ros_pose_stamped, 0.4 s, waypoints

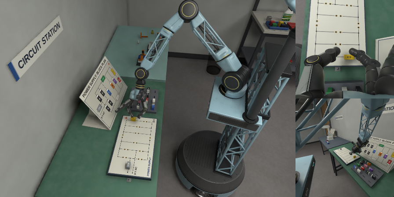R 613 303 83, -6 57 -82, 98 20 6, 23, tips 0 -24 176, 30 125 157, 0 22 178, -30 125 157. Camera 243 1141 1127, 23 -68 -70, -94 -35 2
pose: {position: {x: 0.6129, y: 0.3030, z: 0.0827}, orientation: {x: -0.596, y: -0.744, z: -0.212, w: 0.214}}
gripper: {position: 0.0232}
thumb: {thumb_x: 0.0000, thumb_y: -0.0244, thumb_z: 0.1759}
index: {index_x: 0.0303, index_y: 0.1248, index_z: 0.1569}
middle: {middle_x: 0.0000, middle_y: 0.0222, middle_z: 0.1780}
ring: {ring_x: -0.0303, ring_y: 0.1250, ring_z: 0.1565}

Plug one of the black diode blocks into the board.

pose: {position: {x: 0.6569, y: 0.1495, z: 0.0651}, orientation: {x: -0.598, y: -0.744, z: -0.206, w: 0.215}}
gripper: {position: 0.0234}
thumb: {thumb_x: 0.0000, thumb_y: -0.0248, thumb_z: 0.1761}
index: {index_x: 0.0303, index_y: 0.1253, index_z: 0.1565}
middle: {middle_x: 0.0000, middle_y: 0.0216, middle_z: 0.1776}
ring: {ring_x: -0.0303, ring_y: 0.1249, ring_z: 0.1567}
